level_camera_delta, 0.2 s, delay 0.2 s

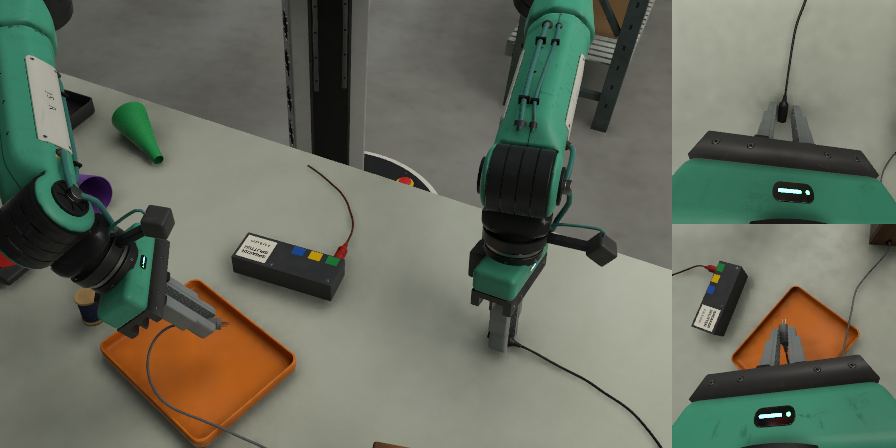R -150 618 499, 62 78 6, 11 -1 -99, 12. L 202 666 518, 4 98 -19, -55 -13 -82, 22. Camera 683, 0 69 73, 100 0 0

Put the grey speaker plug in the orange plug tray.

R503513497500500500488 L499485502500500500507
